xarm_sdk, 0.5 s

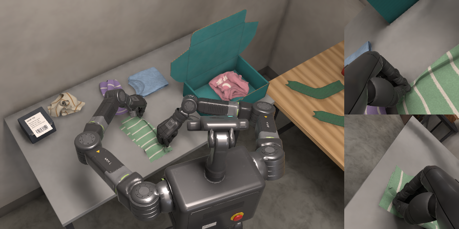R 402 12 22, -3 10 -99, -27 96 10, 0, tips 14 44 122, 21 48 125, 2 49 126, -13 49 122, -28 51 110. L 592 82 23, 0 0 -100, -32 95 -1, 0, tips 13 -48 122, 21 -46 124, 4 -51 127, -13 -49 122, -28 -50 110. Base. Camera -519 369 1560, 56 -23 -80, -34 -94 3
right.set_servo_cartesian([402.1, 12.4, 22.1, 174.0, -0.1, -164.0])
right.set_gripper_position(0)
right.move_thumb(13.8, 43.6, 122.1)
right.move_index(21.3, 47.6, 124.7)
right.move_middle(1.9, 48.6, 125.6)
right.move_ring(-12.8, 48.7, 122.0)
right.move_little(-28.4, 50.9, 109.9)
left.set_servo_cartesian([592.5, 82.0, 22.8, -179.7, 0.1, -161.0])
left.set_gripper_position(0)
left.move_thumb(13.0, -47.7, 122.0)
left.move_index(21.5, -46.1, 124.2)
left.move_middle(4.0, -51.5, 126.8)
left.move_ring(-12.8, -48.6, 121.5)
left.move_little(-28.3, -50.2, 109.8)
base.move(0.0, 0.0, 0.0)

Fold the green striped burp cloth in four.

right.set_servo_cartesian([402.2, 12.3, 25.3, 175.1, -0.1, -164.0])
right.set_gripper_position(506)
right.move_thumb(15.2, 10.1, 124.4)
right.move_index(21.9, 82.1, 125.8)
right.move_middle(4.3, 82.5, 124.9)
right.move_ring(-12.5, 82.6, 121.7)
right.move_little(-27.8, 83.8, 109.3)
left.set_servo_cartesian([592.7, 82.1, 25.1, -179.7, 0.2, -161.1])
left.set_gripper_position(419)
left.move_thumb(14.9, -17.5, 124.5)
left.move_index(20.0, -82.5, 123.3)
left.move_middle(3.8, -76.0, 125.1)
left.move_ring(-12.7, -76.1, 121.5)
left.move_little(-27.7, -77.2, 109.2)
